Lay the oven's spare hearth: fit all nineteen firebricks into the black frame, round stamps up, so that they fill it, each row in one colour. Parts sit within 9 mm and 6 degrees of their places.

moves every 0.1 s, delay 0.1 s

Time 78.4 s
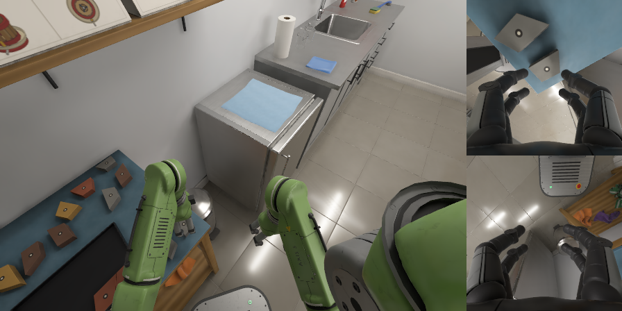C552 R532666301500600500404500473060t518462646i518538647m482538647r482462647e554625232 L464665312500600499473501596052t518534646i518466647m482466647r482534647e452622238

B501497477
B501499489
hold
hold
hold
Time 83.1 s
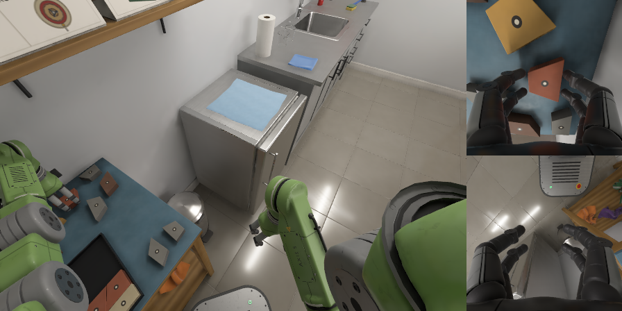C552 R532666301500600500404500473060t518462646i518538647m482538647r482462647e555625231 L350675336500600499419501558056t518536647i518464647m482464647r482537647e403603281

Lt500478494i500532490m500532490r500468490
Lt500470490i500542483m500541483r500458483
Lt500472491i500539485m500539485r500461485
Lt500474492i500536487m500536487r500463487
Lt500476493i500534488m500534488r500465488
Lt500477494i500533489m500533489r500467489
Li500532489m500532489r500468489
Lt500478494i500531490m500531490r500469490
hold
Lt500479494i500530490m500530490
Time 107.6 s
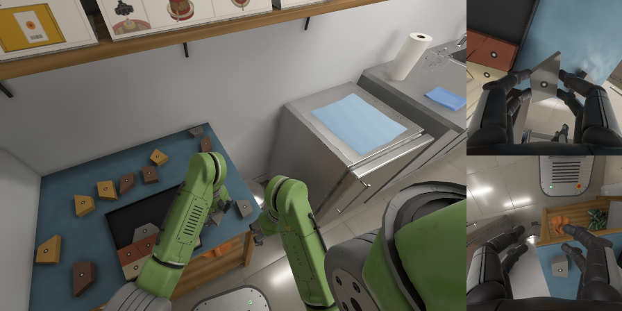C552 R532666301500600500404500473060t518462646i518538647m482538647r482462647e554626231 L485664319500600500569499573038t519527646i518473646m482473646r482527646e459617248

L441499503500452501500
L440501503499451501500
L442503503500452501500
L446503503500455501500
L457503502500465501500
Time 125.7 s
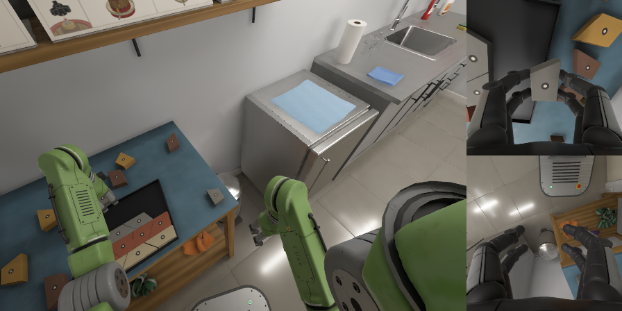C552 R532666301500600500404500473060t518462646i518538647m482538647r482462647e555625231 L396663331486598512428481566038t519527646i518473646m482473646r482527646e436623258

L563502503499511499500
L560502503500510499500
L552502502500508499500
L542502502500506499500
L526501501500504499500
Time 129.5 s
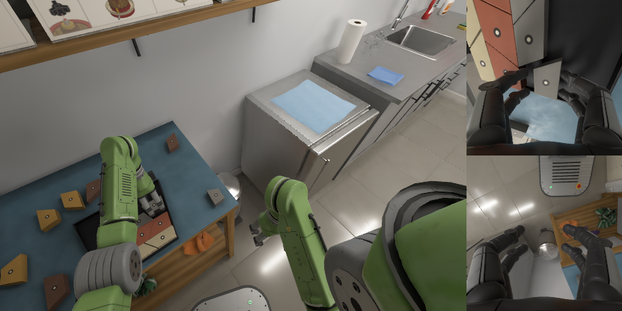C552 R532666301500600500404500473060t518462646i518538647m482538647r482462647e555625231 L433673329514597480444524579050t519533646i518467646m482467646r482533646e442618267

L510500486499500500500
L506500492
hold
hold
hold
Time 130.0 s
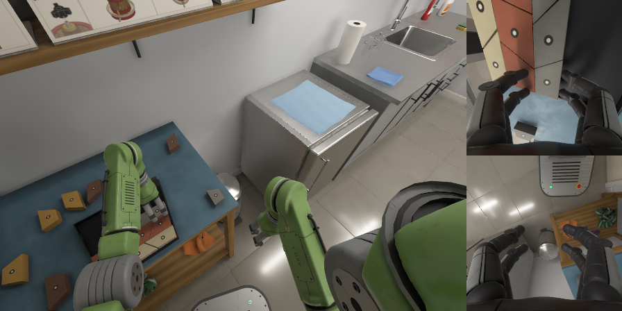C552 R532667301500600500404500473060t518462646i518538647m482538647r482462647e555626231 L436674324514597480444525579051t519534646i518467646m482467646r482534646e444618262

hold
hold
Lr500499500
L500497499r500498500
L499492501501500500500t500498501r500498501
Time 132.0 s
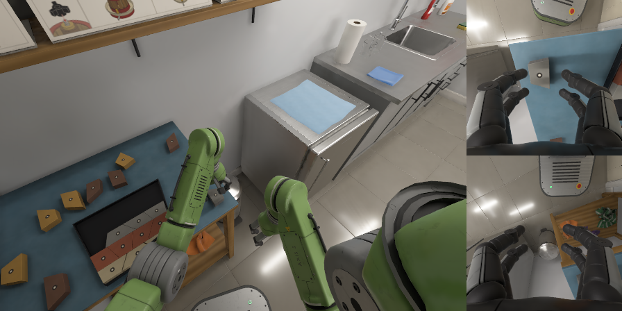C552 R532666301500600500404500473060t518462646i518538647m482538647r482462647e554626231 L486665339499600499414498449053t519535647i518465646m482465646r482535646e464624269

L502500500501497499500
hold
hold
hold
L500499499
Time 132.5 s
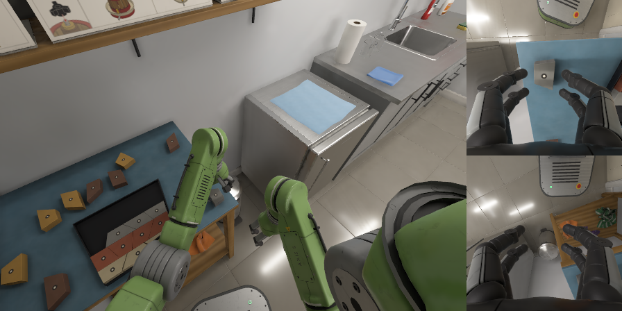C552 R532666301500600500404500473060t518462646i518538647m482538647r482462647e554626231 L487665340500600500415499447053t519535647i518465646m482465646r482535646e465625270

L500500499
L500504499
L499509500
L499519499
L499526499t500497500i500502500m500502500r500498500
L499523499501500499500t500492500i500508500m500508500r500492500
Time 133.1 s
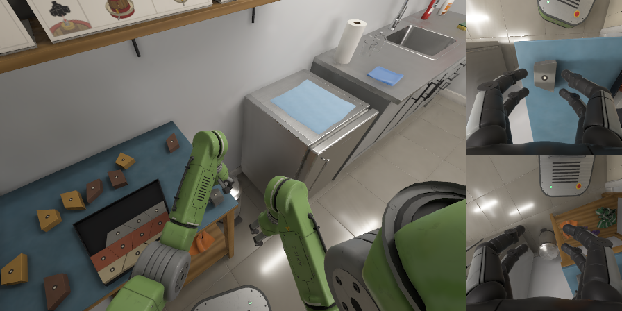C552 R532666301500600500404500473060t518462646i518538647m482538647r482462647e554626231 L487669340499600499415499447053t519535647i518465646m482465646r482535646e465627270

L500513499t500497500i500504500m500504500r500496500
L500505499t500488497i500518496m500518496r500482496
Lt500478493i500531489m500531489r500469489
Lt500471488i500539482m500539482r500460482
hold
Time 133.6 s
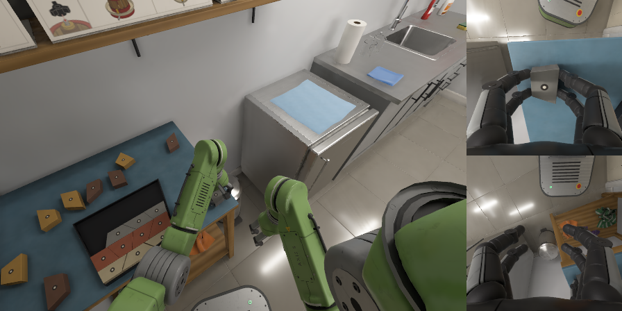C552 R532666301500600500404500473060t518462646i518538647m482538647r482462647e554626231 L487676340500600500415500447038t519527646i518473646m482473646r482527646e464630268

Lt500474489i500537483m500537483r500463483
Lt500475490i500536484m500536484r500464484
hold
Lt500476491i500535485m500535485r500465485
hold
L499495498
L499489499r500466485
L499479499t500477491
L500471499m500534485
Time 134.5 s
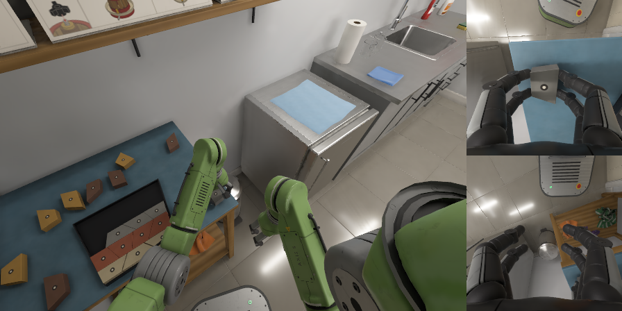C552 R532666301500600500404500473060t518462646i518538647m482538647r482462647e554626231 L487673340500600500415500447037t519526646i518473646m482473646r482527646e464630268

L497475498500501500500
L492484496499504500500
L480492491499509500500
L467496485500514500500
L454498480500520500500
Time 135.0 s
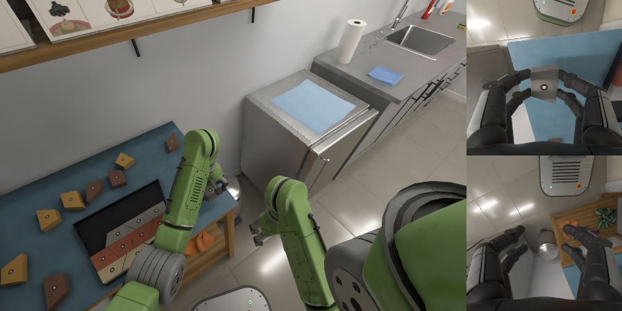C552 R532666301500600500404500473060t518462646i518538647m482538647r482462647e554626231 L481664337501600500411501455037t519527646i518473646m482473646r482527646e462626267

L446498477500524501500
L442498475500526501500
L441498475499526501500
L442499475499526501500
L442500475499526501500
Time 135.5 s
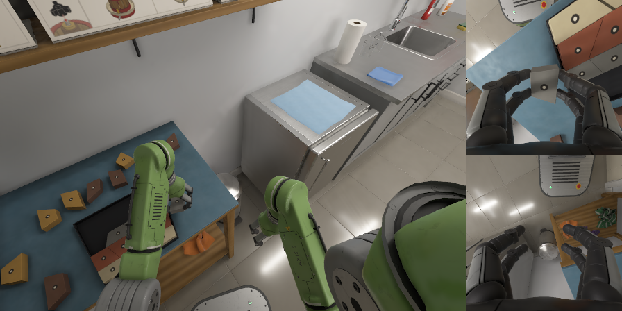C552 R532666301500600500404500473060t518462646i518538647m482538647r482462647e554626232 L449664325501600500400501503037t519526646i518473646m482473646r482527646e451624251

L442500475500526501500
L441501475500527501500
L441501476500527501500
L441501475499526501500
L442502475499526501500
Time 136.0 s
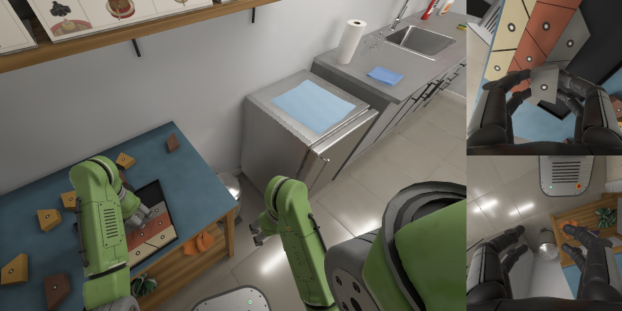C552 R532666301500600500404500473060t518462646i518538647m482538647r482462647e554626232 L421664313501600501411501546037t519526646i518473646m482473646r482527646e447622244

L443502476500526501500
Re500501500 L446502477500524501500e489490499
L452502479500521501500
L465501485500516502500
L479501491500510502500
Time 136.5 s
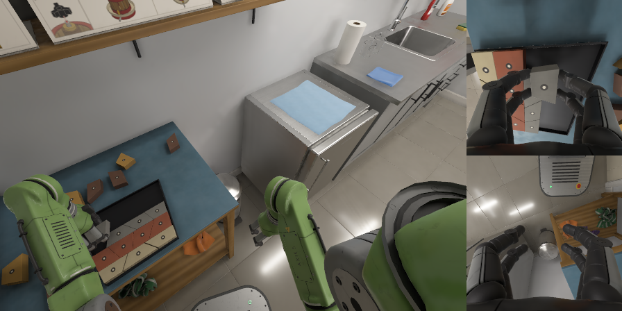C552 R532667301500600500404500473060t518462646i518538647m482538647r482462647e555627232 L392666301501600500440501580037t519526646i518473646m482473646r482527646e440617243

L490500496500505501500
hold
L500498499500500501500
L501499499
hold
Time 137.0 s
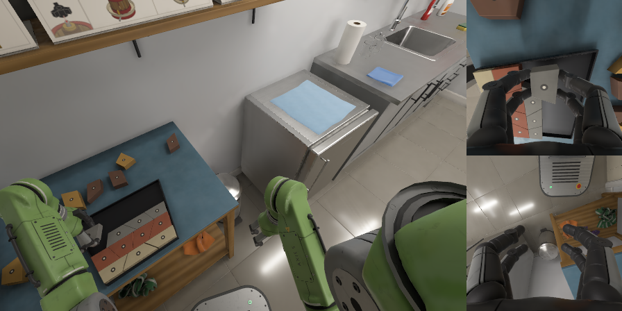C552 R532667301500600500404500473060t518462646i518538647m482538647r482462647e555627232 L389666300500600500443500582037t519526646i518473646m482473646r482527646e439617243

hold
L501502500
L501507500
L501515500500501500500
L501520500t500482494i500527490m500527490r500473490
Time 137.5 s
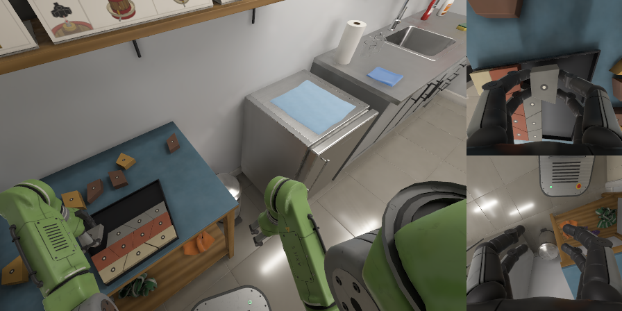C552 R532667301500600500404500473060t518462646i518538647m482538647r482462647e555627232 L389669301500600500443500582037t519526646i518473646m482473646r482527646e439618243

L501518499t500494499i500510498m500510498r500490498
L501510499t500501500i500499500m500499500r500501500
L501504499t500501500i500499500m500499500r500501500
Lt500501500i500499500m500499500r500501500
L501499500499500499500t500502500i500499500m500499500r500502500
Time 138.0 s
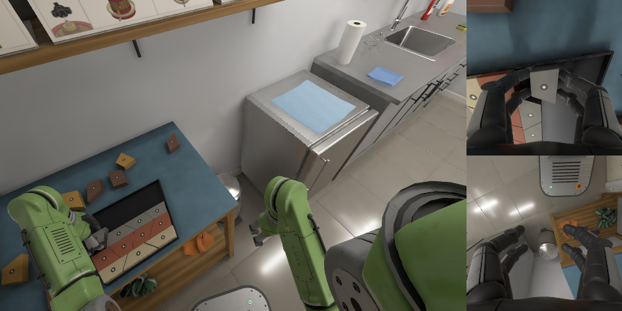C552 R532667301500600500404500473060t518462646i518538647m482538647r482462647e555627232 L389676301500600500444500583042t519529646i518471646m482471646r482529646e440621243

L500498500496499497500t500502500i500498500m500498500r500502500
L499496501489498493500
L498494502485498489500i500498500m500498500r500501500
L500494500488499491500r500501500
L503496496493499495500t500501500
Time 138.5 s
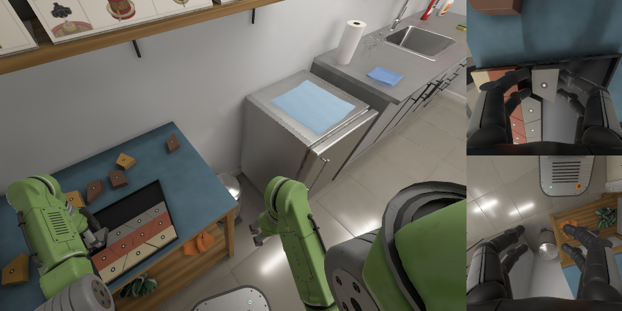C552 R532667301500600500404500473060t518462646i518538647m482538647r482462647e555627232 L389674301512598484443520580046t519531646i518469646m482469646r482531646e433616251

L508498490m500499500r500501500
L511498485t500501500
L511499485
L508499489
L504500494
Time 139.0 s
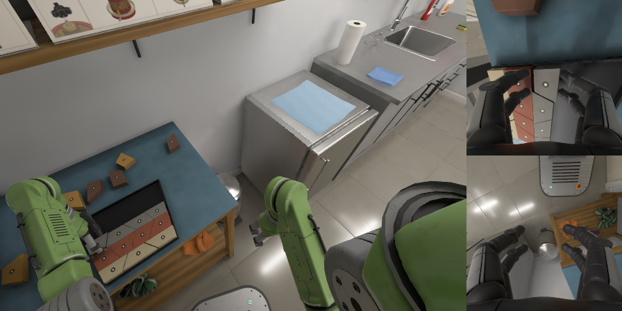C552 R532667301500600500404500473060t518462646i518538647m482538647r482462647e554627232 L393673295514597480443524579048t519532646i518468646m482468646r482532646e434614250

hold
L501501499
hold
Lt500499500
hold
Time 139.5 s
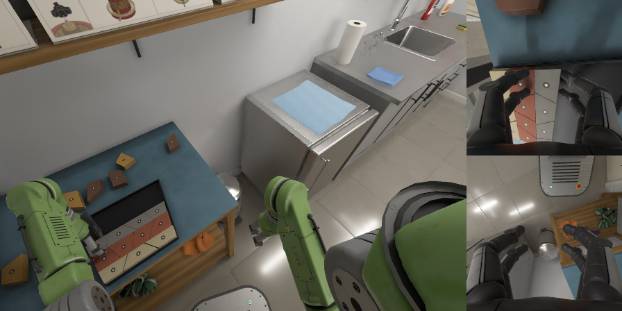C552 R532667301500600500404500473060t518462646i518538647m482538647r482462647e555627231 L394674294514597480443525579049t519533646i518468646m482468646r482533646e435614248

L501498499
L500494500t500498500r500498500
L499489501501500501500t500501500i500496500m500496500r500501500
L499483500505500504500t499509500i500490500m500490500r500508500e507503492
Re500497499 L499479498510498508500t500515500i500485500m500485500r500514500e513510483
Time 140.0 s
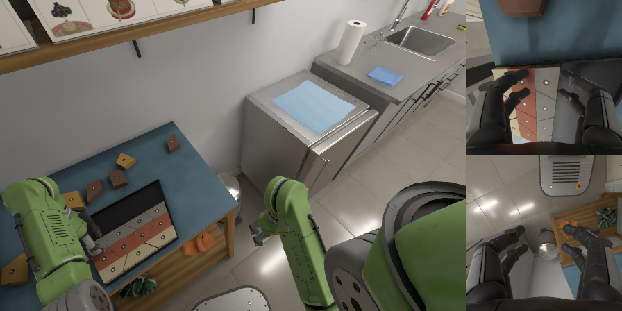C552 R532667301500600500404500473060t518462646i518538647m482538647r482462647e555627231 L394670295513597481443523579051t519534646i518466646m482466646r482534646e435613248

L493483495513492510500t500516500i500484500m500484500r500516500
L483490492512485510500
L467496488508474508500i500494500
L453497486504463506500m500498500
L444498485502456504500
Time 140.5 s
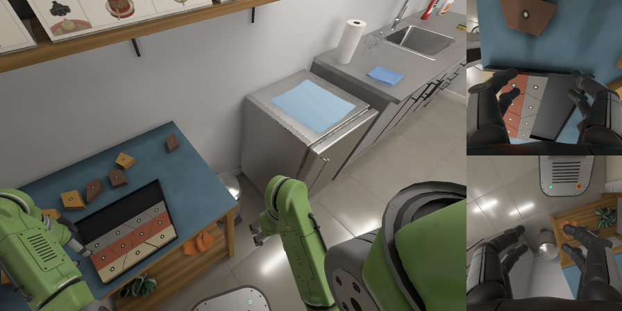C552 R532666302500600500404500473060t518462646i518538647m482538647r482462647e554625232 L379663291498600501415497553087t518551647i518449646m482449646r482551646e437620242

L441499483501453504500
L440500482500452504500
L442501482500453505500
L448501484499457505500
L456501487499464504500e470494508
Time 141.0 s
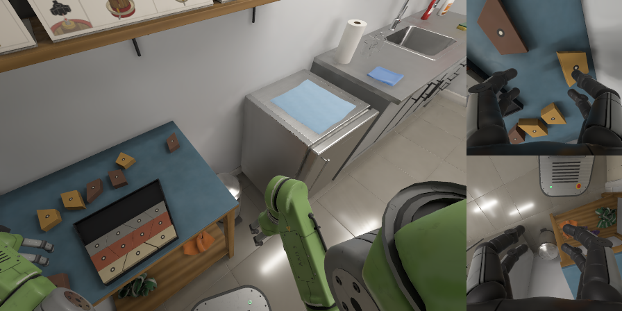C552 R532666301500600500404500473060t518462646i518538647m482538647r482462647e555625231 L349664282492600497405491471087t518552647i518449646m482449646r482551646e419621248

L471501491499476503500
L485501495499486502500
L495500498
L500498499
L502498499500500501500
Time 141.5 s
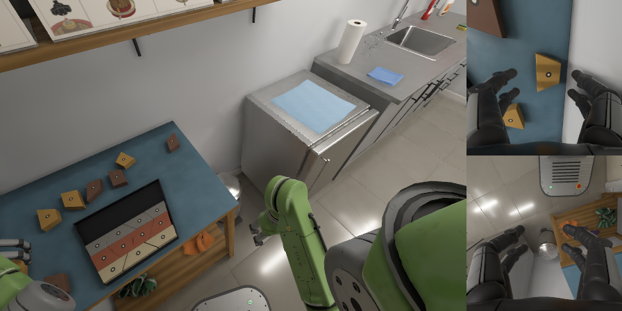C552 R532666301500600500404500473060t518462646i518538647m482538647r482462647e555625231 L340665280491599493415489449087t518552646i518449646m482449646r482551646e413619249

hold
L501500500
L501504500
L501510500500500501500
L501520500
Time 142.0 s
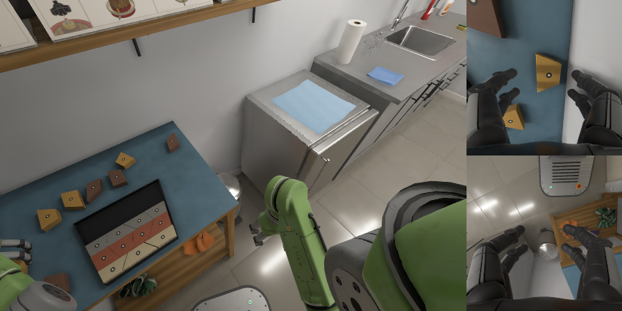C552 R532666301500600500404500473060t518462646i518538647m482538647r482462647e555625231 L340666280490599493415488449087t518552646i518449646m482449646r482551646e413620249

L502528500
L501523500501499501500
L501514500t500496500i500503500m500503500r500497500
L501506499t500490500i500509500m500509500r500491500
Lt500487500i500513500m500513500r500487500
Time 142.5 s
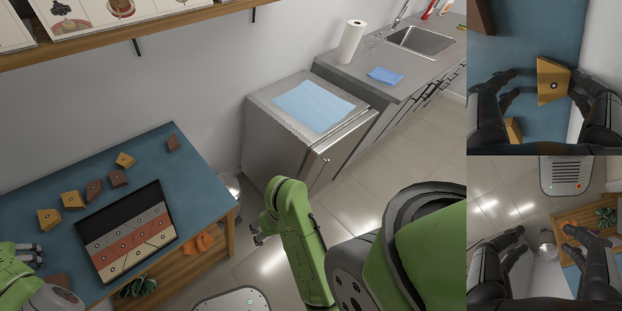C552 R532666301500600500404500473060t518462646i518538647m482538647r482462647e555625231 L340677280489599494416487448083t518549647i518450646m482450646r482550646e414625249

Lt500502500i500513500m500513500r500500501
Lt500507500i500512500m500512500r500504500
Li500512500m500511500
Lt500489500i500514498m500514498r500479498
Lt500497500i500501500m500501500r500498500
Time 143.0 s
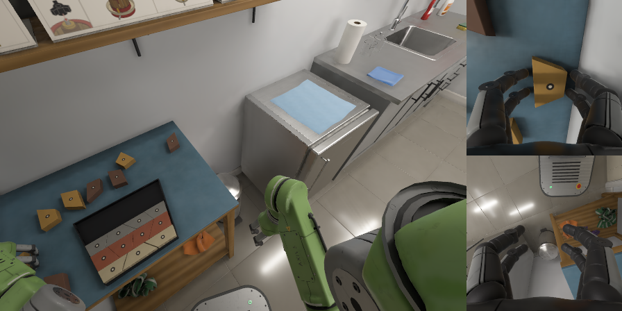C552 R532666301500600500404500473060t518462646i518538647m482538647r482462647e555625231 L340677280489599494416487448064t518549647i518469646m482469646r482547647e415625248

Lt500494500i500501501m500501501r500496500
Lt500493500i500498501m500498501r500503500
Lt500488500
Lt500488500
Lt500492498i500516496m500516496r500483498
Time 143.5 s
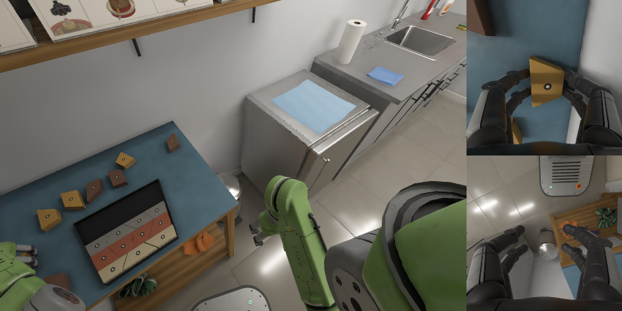C552 R532666301500600500404500473060t518462646i518538647m482538647r482462647e555625231 L340677280489599494416487448050t518536647i518470647m482470647r482541647e415625248

Lt500482495i500534488m500533488r500466492
Lt500473490i500545478m500543479r500457484
Li500541480m500540481r500460485
Li500539481m500538482r500461486
Lt500473492i500538482m500537483r500462487
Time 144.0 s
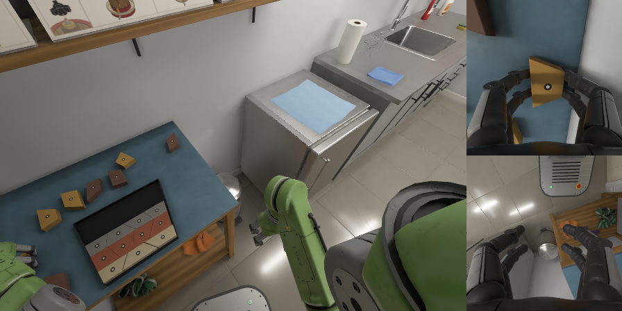C552 R532666301500600500404500473060t518462646i518538647m482538647r482462647e555625231 L340677280489599494416487448046t519535646i518473646m482474646r482536646e415625248

Lt500474492
hold
hold
hold
L502498499
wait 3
L501493500
L501487500
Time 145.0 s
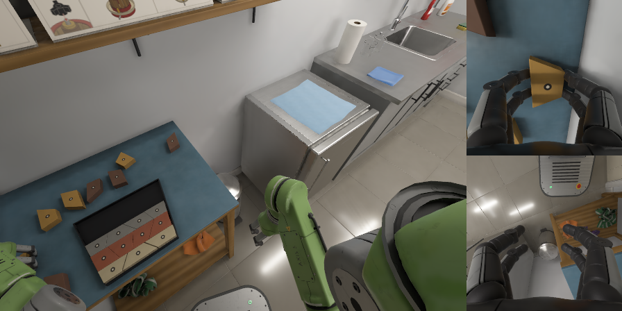C552 R532666301500600500404500473060t518462646i518538647m482538647r482462647e555625231 L340677280489599494416487448046t519535646i518473646m482474646r482536646e415625248

L501477500
L502469499
L504472501500502500500
L508482504500504499500
L519491512499510499500
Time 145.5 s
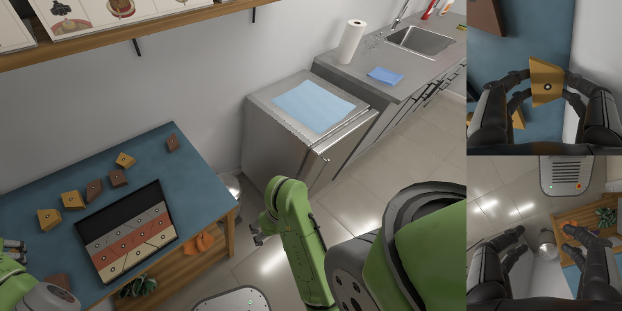C552 R532666301500600500404500473060t518462646i518538647m482538647r482462647e555625231 L341665281489599495414488450046t519535646i518473646m482474646r482536646e415620249

L529494520499517500500
L540496529500524500500
L548497534500528500500
L551498536500530500500
L551498537500530499500
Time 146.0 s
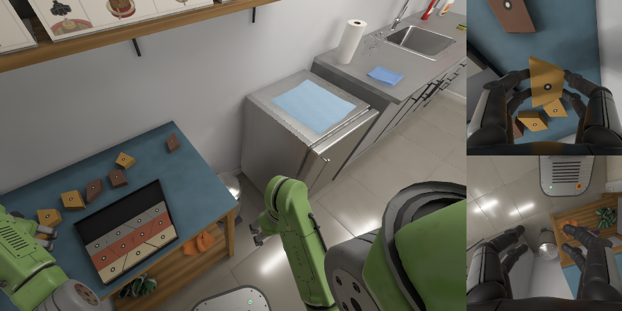C552 R532666301500600500404500473060t518462646i518538647m482538647r482462647e555625231 L360663294487599498402487486046t519535646i518473646m482474646r482536646e425622249

L551498537501530499500
L551499536501530499500
L550501536500530499500
L550501537500531499500
L551502537500531499500
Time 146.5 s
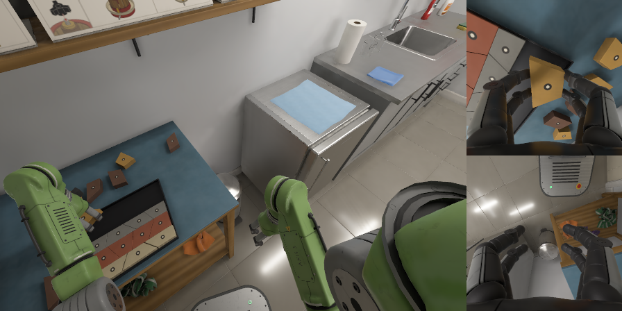C552 R532666301500600500404500473060t518462646i518538647m482538647r482462647e555625231 L386663315488599505410487541046t519535646i518473646m482474646r482536646e436623251

L550502536501530499500
L544502532501526500500
L538501527501522500500e507497509
L526500518501516499500e505496507
L514500509501509499500e502498504
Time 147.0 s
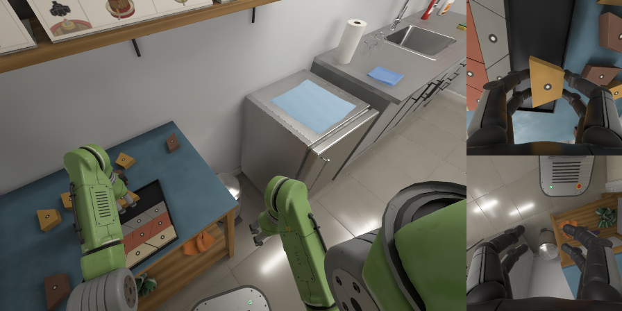C552 R532666301500600500404500473060t518462646i518538647m482538647r482462647e555625231 L410665332492599510439487578046t519535646i518473646m482474646r482536646e441623255

L505500503e500500502
hold
hold
hold
hold
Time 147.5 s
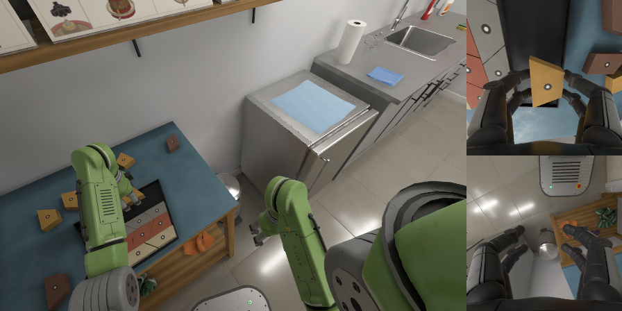C552 R532666301500600500404500473060t518462646i518538647m482538647r482462647e555625231 L412666334493599511443487581046t519535646i518473646m482474646r482536646e442623256

hold
L500499499
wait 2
L499503499
L499508498
L499517498
L500523499t500480495i500530488m500528489r500471492
L500520499t500493499i500511498m500510498r500490499
